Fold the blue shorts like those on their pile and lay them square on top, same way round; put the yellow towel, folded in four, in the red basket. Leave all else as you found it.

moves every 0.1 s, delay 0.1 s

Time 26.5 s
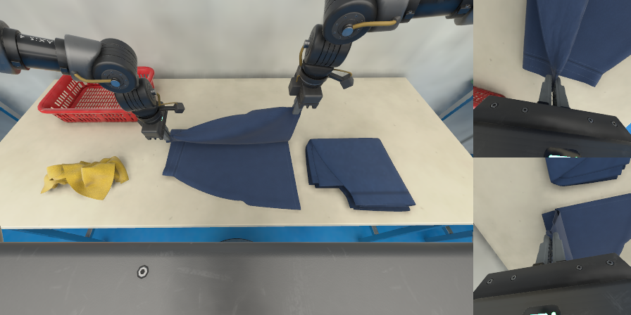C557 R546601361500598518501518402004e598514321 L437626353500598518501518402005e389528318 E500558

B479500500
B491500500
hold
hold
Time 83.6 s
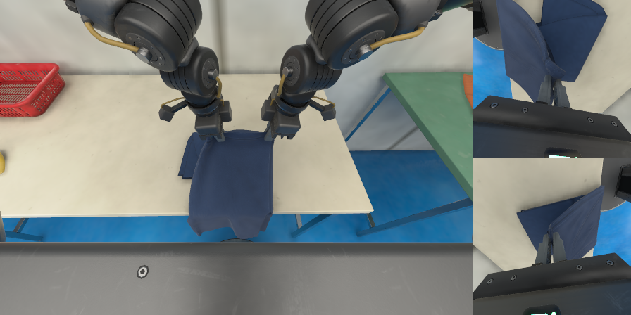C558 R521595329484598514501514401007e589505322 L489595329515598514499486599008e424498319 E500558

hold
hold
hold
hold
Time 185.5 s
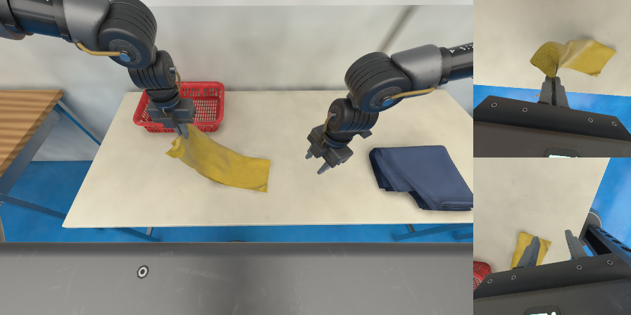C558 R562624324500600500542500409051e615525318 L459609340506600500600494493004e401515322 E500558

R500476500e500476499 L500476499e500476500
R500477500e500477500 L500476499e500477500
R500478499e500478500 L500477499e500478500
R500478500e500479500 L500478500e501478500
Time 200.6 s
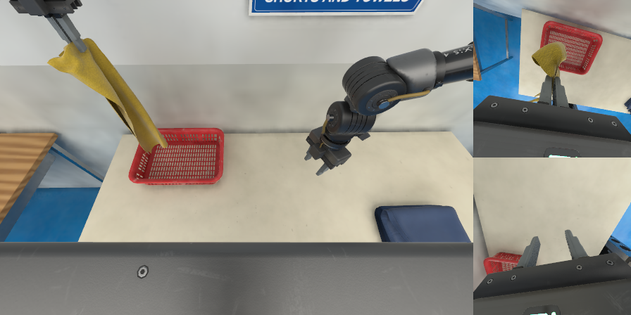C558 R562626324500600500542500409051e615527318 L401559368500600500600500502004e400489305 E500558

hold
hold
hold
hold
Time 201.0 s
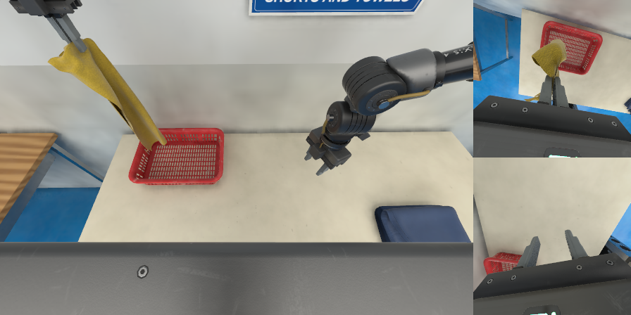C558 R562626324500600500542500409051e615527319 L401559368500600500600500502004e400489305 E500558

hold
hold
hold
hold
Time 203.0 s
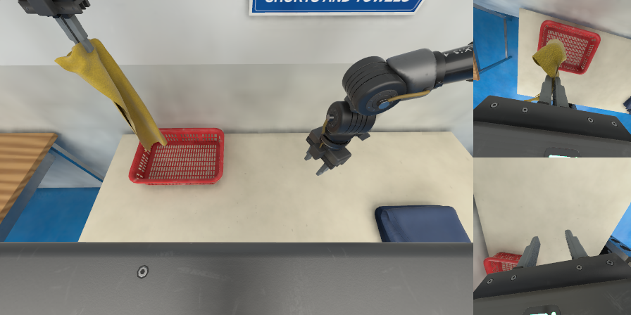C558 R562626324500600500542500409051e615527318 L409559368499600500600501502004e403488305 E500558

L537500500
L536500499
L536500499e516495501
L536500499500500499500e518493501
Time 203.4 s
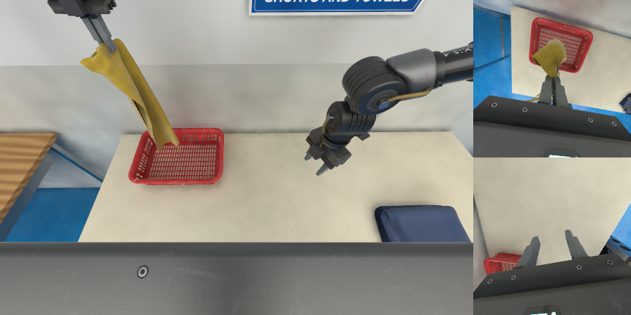C558 R562626324500600500542500409051e615527318 L423559368499600500600501502004e409487307 E500558

L537500499e519495502
L537500499
L537500500
L537500500
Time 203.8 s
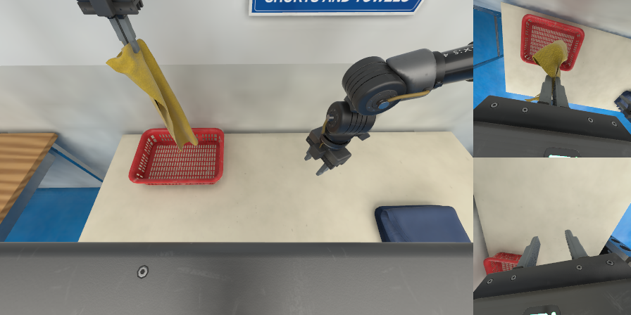C558 R562626324500600500542500409051e615527319 L438559368500600500600500502004e417486309 E500558

L537500500
L537500500
L538500500
L541500500
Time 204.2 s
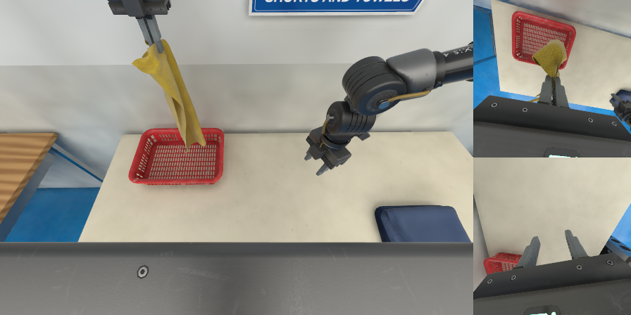C558 R562626324500600500542500409051e615527318 L454559368500600500600500502004e427487311 E500558

L544500500
L547501500
L548502500e538503500
L546502500e539502497
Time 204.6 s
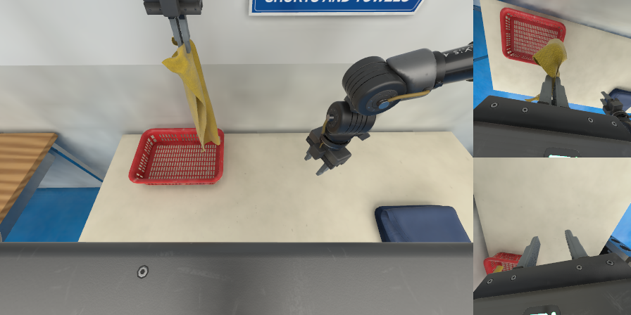C558 R562626324500600500542500409051e615527318 L472559369500600500600500502004e442488313 E500558

L543501500
L538502500
L532503500
L523504500
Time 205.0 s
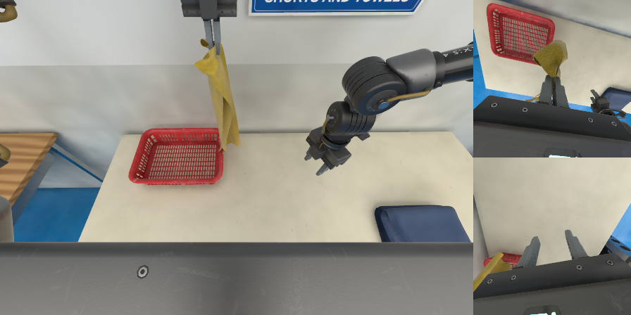C558 R562626324500600500542500409051e615527319 L489560369500600500600500502004e457491312 E500558

L515506500
L506513500
L500523500
L497535500
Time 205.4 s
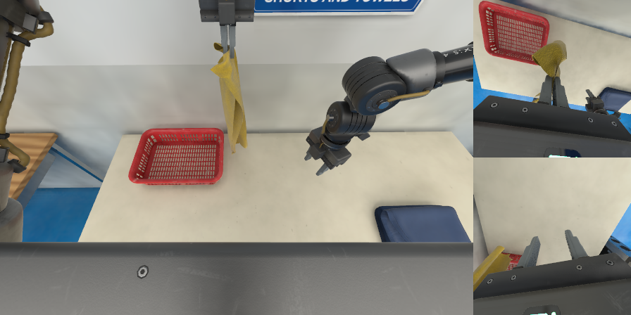C558 R562626324500600500542500409051e615527319 L495565369500600500600500501004e458494314 E500558

L497542500
L497542500
L497533500501500500500
L498519500
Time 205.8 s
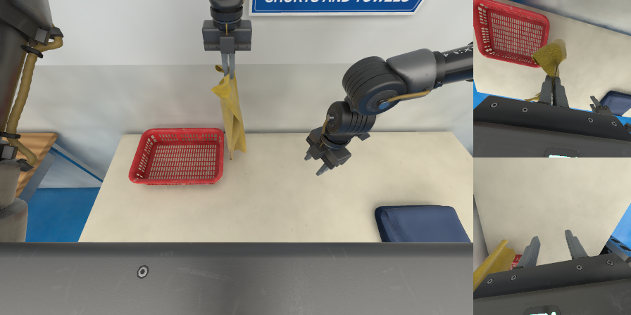C558 R562626324500600500542500409051e615527318 L494581369500600500600500501004e452502320 E500558

hold
hold
hold
hold
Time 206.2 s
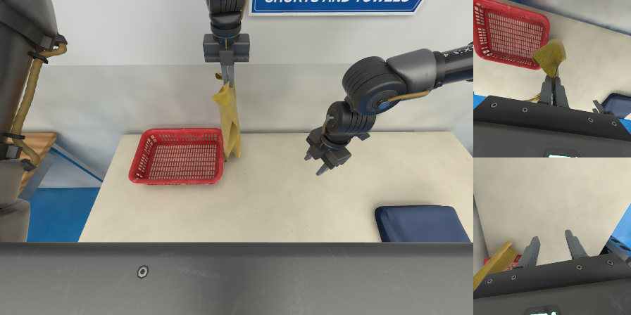C558 R562626324500600500542500409051e615527319 L493584369500600501600500502004e451503321 E500558

L491505500
L480511500
L469513499
L461511499
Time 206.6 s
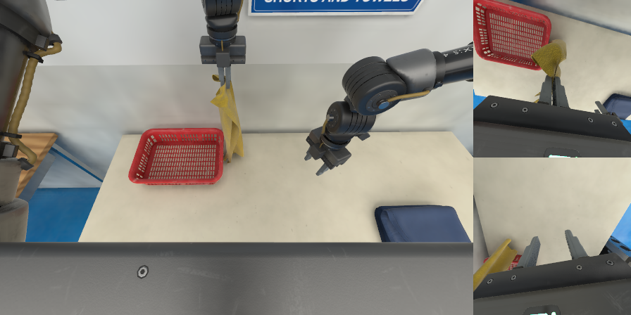C558 R562626324500600500542500409051e614527318 L488587369500600501600500501004e444503323 E500558

L457509500
L456509500
L460510499
L463512499
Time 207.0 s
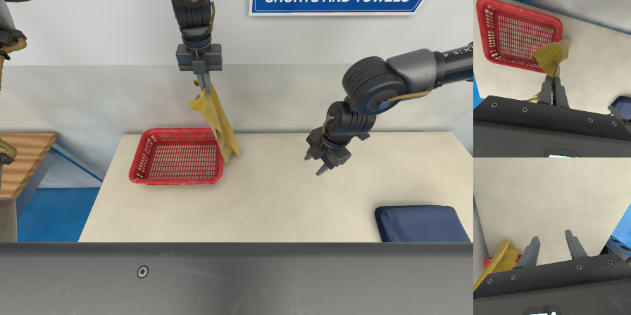C558 R562626324500600500542500409051e615527318 L471591369500600501600500502004e428504323 E500558

L466513499
L466514500
L465514500
L465515499
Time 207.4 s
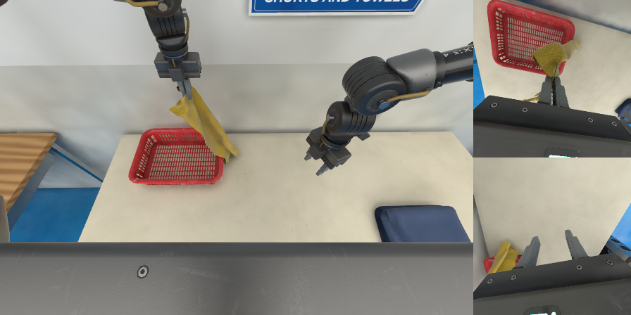C558 R562626324500600500542500409051e615527318 L457596369500600500600500502004e417507323 E500558

L466515499
L467516499e473516499
L469517500e474517499
L470519500
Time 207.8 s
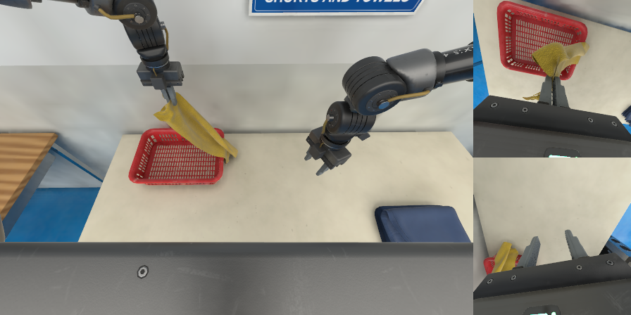C558 R562626324500600500542500409051e615527318 L443603368500600500600500502004e405512322 E500558

L471520500
L471522499e479517498
L473522500e479522499
L473524500
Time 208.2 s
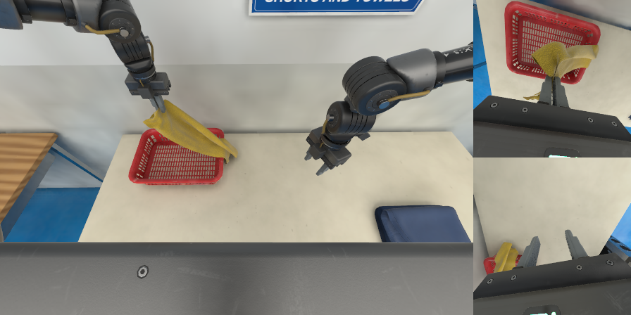C558 R562626324500600500542500409051e615527318 L431611368500600500600500501004e397519321 E500558

L473526500
L474527500e483521497
L475528499e484525498
L476528499e485523497
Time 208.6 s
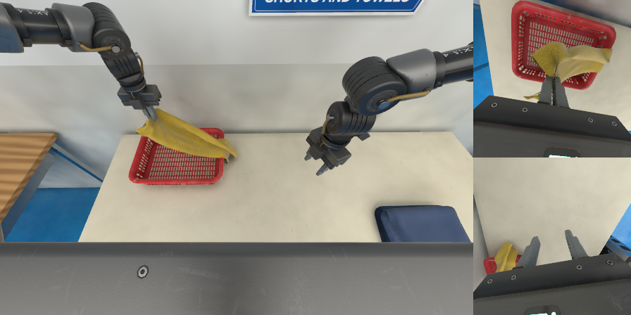C558 R562626324500600500542500409051e615527318 L421622368500600500600500502004e390528320 E500558

L476527500e487521497
L477527500
L478528500e489524497
L479530500e490525497
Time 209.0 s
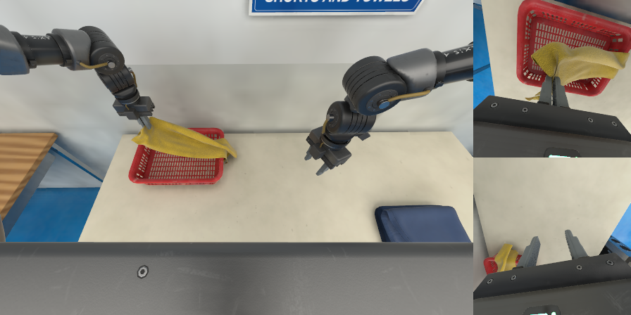C558 R562626324500600500542500409051e615527318 L411634368500600500600500501004e385537319 E500558

L480529499
L481527500
L484524499
L488519500
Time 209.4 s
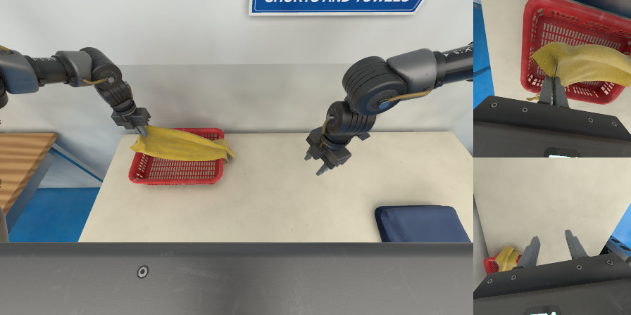C558 R562626324500600500542500409051e615527318 L403645368500600500600500502004e383545318 E500558

L494510500
hold
hold
hold
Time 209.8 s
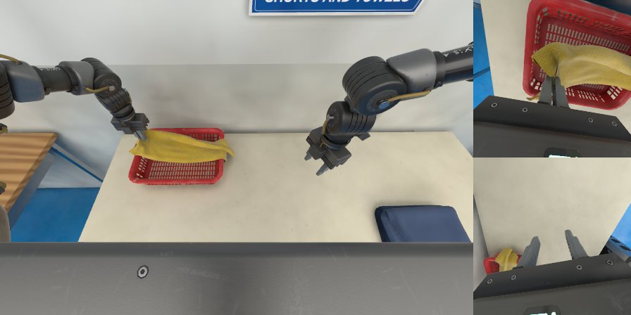C558 R562626324500600500542500409051e615527318 L401649368500600501600500502004e383547318 E500558

hold
hold
hold
hold
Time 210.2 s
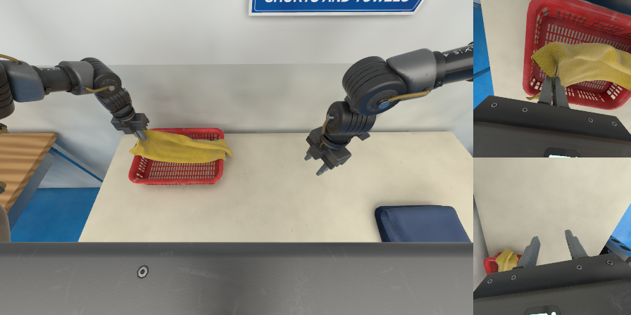C558 R562626324500600500542500409051e615527318 L401649368500600501600500502004e383547318 E500558

hold
hold
hold
hold
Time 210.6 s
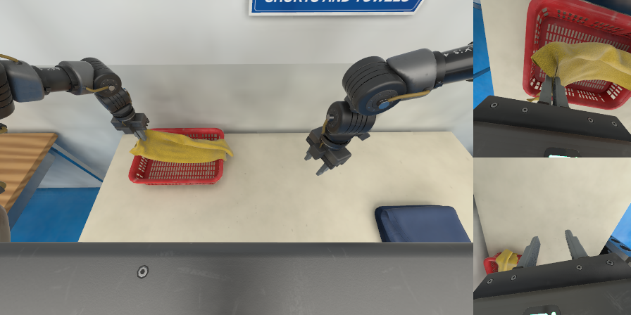C558 R562626324500600500542500409051e615527318 L401649368500600501600500502004e383547318 E500558

hold
hold
hold
hold
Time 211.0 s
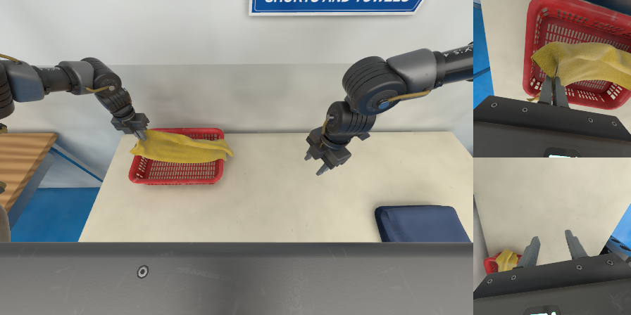C558 R562626324500600500542500409051e615527318 L401649368500600501600500502004e383547318 E500558

hold
hold
hold
hold
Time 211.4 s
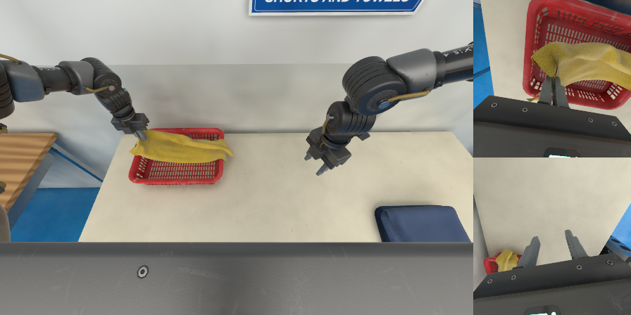C558 R562626324500600500542500409051e615527318 L401649368500600501600500502004e383547318 E500558

hold
hold
hold
hold
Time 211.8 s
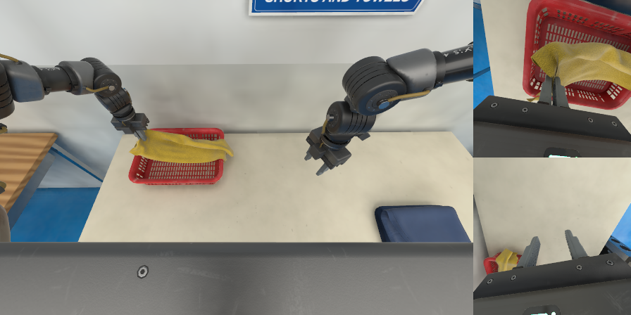C558 R562626324500600500542500409051e615527318 L401649368500600501600500502004e383547318 E500558

R491502503502497500460
R482504507504494499460
R473506511507491499460
R467508513508489499463
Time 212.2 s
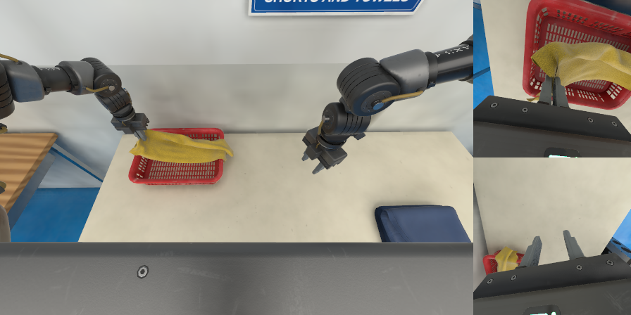C558 R557627326500600504547503412030e608528323 L401649368500600501600500502004e382547318 E500558

R463510514509487499500
R463511515509487499500
R464512515510487499500e458508516
R464512515510487499500
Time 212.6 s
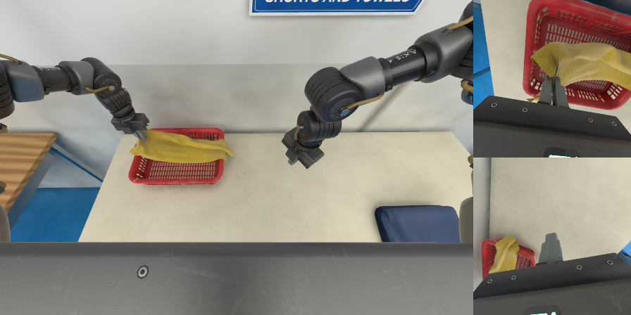C558 R543631332500599516562513423000e592532330 L401649368500600501600500502004e383547318 E500558

R465512515510487499500
R465513515510487499500
R466514515510487499500
R466515515510487499500
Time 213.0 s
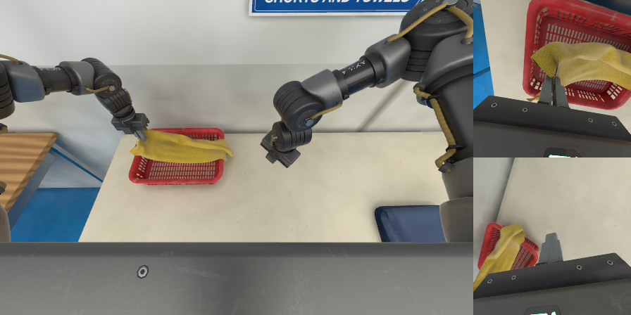C558 R528637338498596530575521438000e576538334 L401649368500600501600500502004e383547318 E500558

R467515514510487499500
R467515514510487499500e471517502
R468515514510487497500e467514500
R468516515510488495500
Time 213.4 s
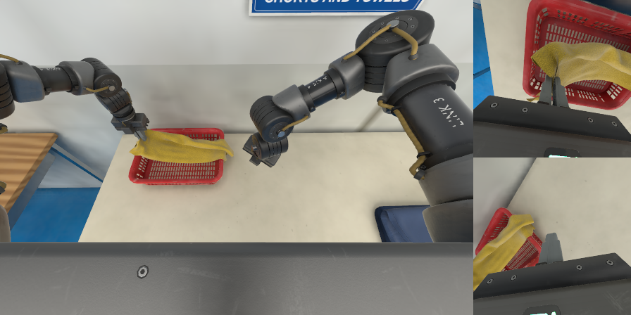C558 R514643344493591541586527456000e563544335 L401649368500600501600500502004e383547318 E500558

R469517515510489494500
R470519514510489494500
R472520515510488494500
R472521515511488495500e479530495
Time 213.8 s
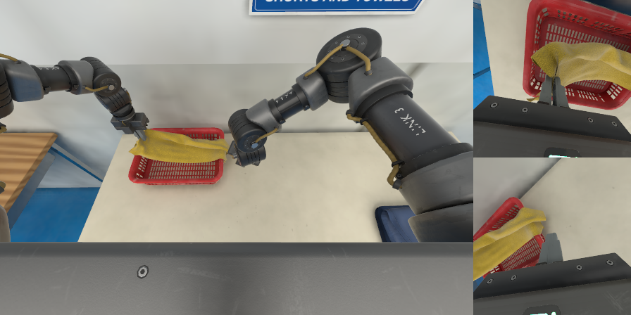C558 R502650350492585552594524475000e549552333 L401649368500600501600500502004e383547318 E500558

R473521516511489495500e487539493
R474522515510489495500e493542492
R475523515510489494500e493539491
R477522514509490494500e494534491
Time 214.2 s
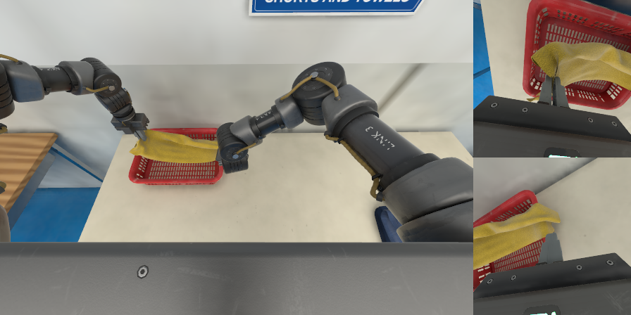C558 R490659356490577563598519493000e544568330 L401649368500600501600500502004e383547318 E500558

R480519512508491495500e494527491
R485515510507493497500e497521493
R493508506
hold
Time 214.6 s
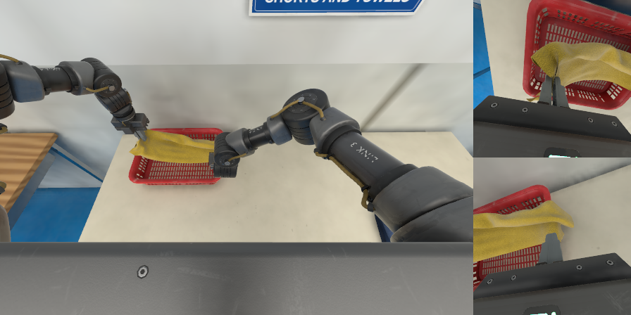C558 R483667361487571569599512506000e542577327 L401649368500600501600500502004e383547318 E500558

hold
R501500499
hold
hold
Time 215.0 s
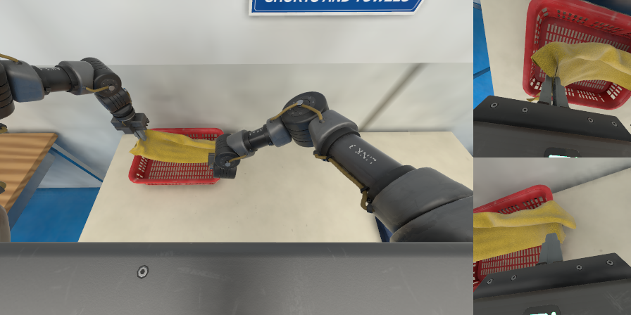C558 R482667361487571569599513506000e542577327 L401649368500600501600500502004e383547318 E500558

R500504502
R499509504e502508498
R499512506e506513497
R499512509e506514496
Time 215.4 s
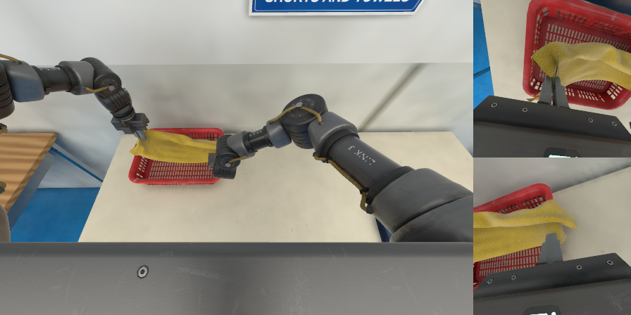C558 R482670362487571569599513506000e543580326 L401649368500600501600500502004e383547318 E500558

R500508512e504510497
R499504513e503505499
R500501515
R500500517
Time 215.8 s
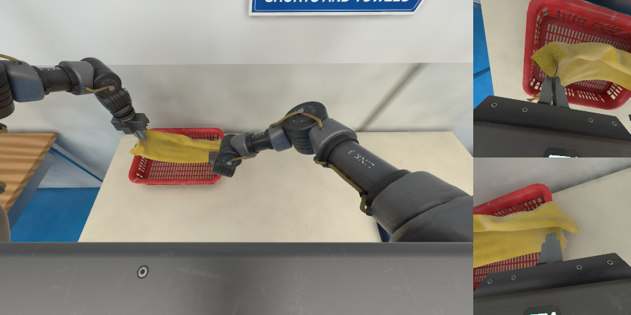C558 R482672368487571569599513506000e544582326 L401649368500600501600500502004e383547318 E500558

R500499519e501501500
R500499519e504504499
R501499518e502503499
R501499517e499499500
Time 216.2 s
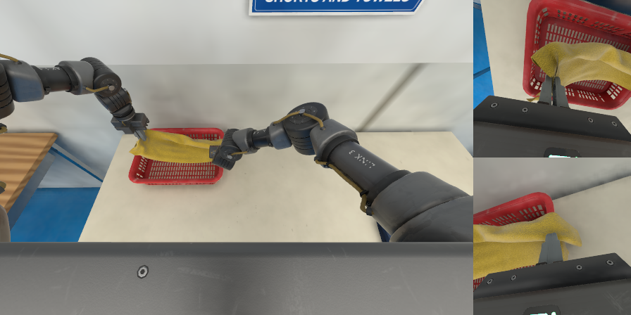C558 R482672375487571569599513506000e544583325 L401649368500600501600500502004e383547318 E500558

R500499517e496499500 L500500499
R499499517
R499498517
R500498516
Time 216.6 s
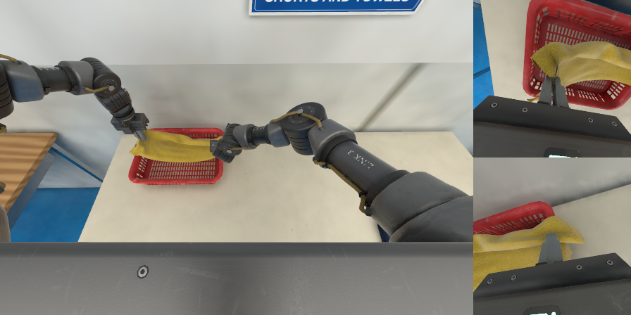C558 R481672382487571569599513506000e543583325 L401649368500600501600500502004e383547318 E500558

R501498514
R501498510
R500498505
R500499502
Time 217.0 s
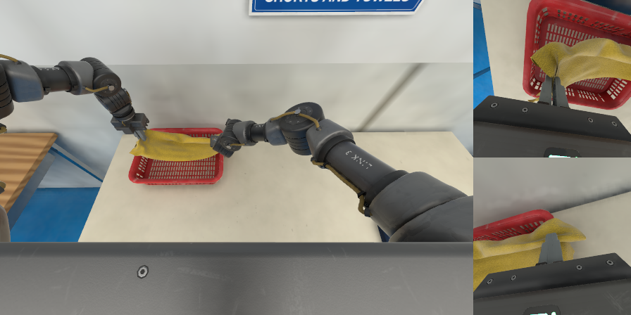C558 R482671387487571569599513506000e541582325 L401649368500600501600500502004e383547318 E500558

hold
hold
hold
hold
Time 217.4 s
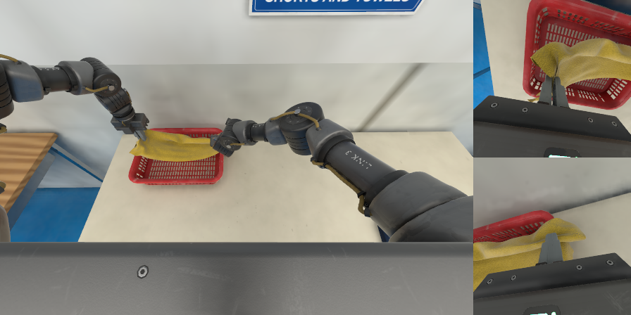C558 R482671387486571569599513506000e541582325 L401649368500600501600500502004e383547318 E500558

hold
hold
hold
hold
